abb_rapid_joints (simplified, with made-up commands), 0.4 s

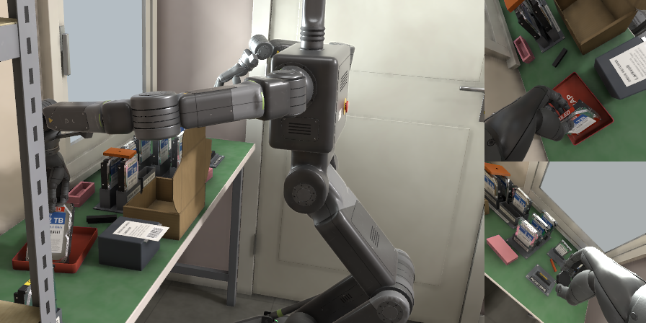R joints 110 99 -102 135 -103 62 -153, 346 -345 992, 0 0 -100, 97 24 0, 25, tips 16 28 124, 21 68 125, 3 68 124, -13 64 122, -27 66 110. L joints 87 52 -95 62 96 -80 -67, 512 452 880, -15 52 -84, -19 82 54, 17, tips 17 -33 124, 22 -65 125, 5 -65 125, -12 -64 122, -28 -62 109. Torso joints 290. Base. Camera -247 1502 1452, 26 -91 -33, -96 -29 5
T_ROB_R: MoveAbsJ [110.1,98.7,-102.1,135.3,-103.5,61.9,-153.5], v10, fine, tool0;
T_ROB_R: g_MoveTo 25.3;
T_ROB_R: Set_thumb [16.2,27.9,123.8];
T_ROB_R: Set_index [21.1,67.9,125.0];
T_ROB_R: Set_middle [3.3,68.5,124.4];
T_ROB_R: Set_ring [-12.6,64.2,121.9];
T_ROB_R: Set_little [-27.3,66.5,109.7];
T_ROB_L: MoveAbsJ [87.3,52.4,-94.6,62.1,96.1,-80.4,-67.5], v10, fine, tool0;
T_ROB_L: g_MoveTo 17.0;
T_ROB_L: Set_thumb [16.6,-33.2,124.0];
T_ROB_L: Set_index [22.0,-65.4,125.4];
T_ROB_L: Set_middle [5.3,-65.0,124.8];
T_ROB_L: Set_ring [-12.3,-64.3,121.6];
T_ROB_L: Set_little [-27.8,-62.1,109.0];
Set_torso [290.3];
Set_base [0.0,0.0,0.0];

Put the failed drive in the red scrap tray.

T_ROB_R: MoveAbsJ [110.2,98.7,-102.0,135.3,-103.5,62.0,-153.4], v10, fine, tool0;
T_ROB_R: g_MoveTo 10.6;
T_ROB_R: Set_thumb [17.1,45.9,117.8];
T_ROB_R: Set_index [20.8,56.5,121.8];
T_ROB_R: Set_middle [3.7,62.0,122.0];
T_ROB_R: Set_ring [-12.6,64.7,121.9];
T_ROB_R: Set_little [-27.2,66.8,109.7];
T_ROB_L: MoveAbsJ [86.6,44.7,-100.0,61.8,87.3,-80.9,-57.9], v100, fine, tool0;
T_ROB_L: g_MoveTo 1.9;
T_ROB_L: Set_thumb [17.9,-77.2,98.0];
T_ROB_L: Set_index [19.5,-36.7,112.5];
T_ROB_L: Set_middle [5.0,-50.5,118.4];
T_ROB_L: Set_ring [-11.5,-57.0,119.4];
Set_base [-0.1,0.0,0.0];
